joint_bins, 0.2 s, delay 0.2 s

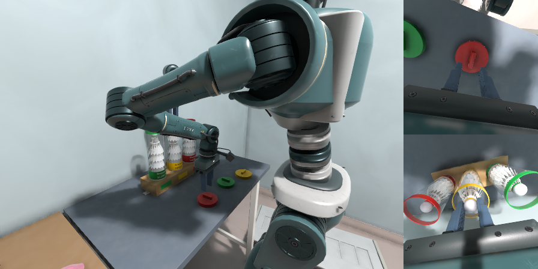R joints 85 7 -83 70 -99 93 -119, 521 10 282, 3 0 -100, -3 100 0, 24. L joints 71 23 -116 114 -122 70 -73, 290 63 70, 2 1 -100, -10 100 1, 34. Torso joints 482. Base. Camera -77 565 461, 59 -76 -29, -79 -61 0

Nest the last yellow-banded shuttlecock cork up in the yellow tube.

126 127 126 125 127 126 127 47 120 126 124 118 121 121 126 79 128 128 128 128
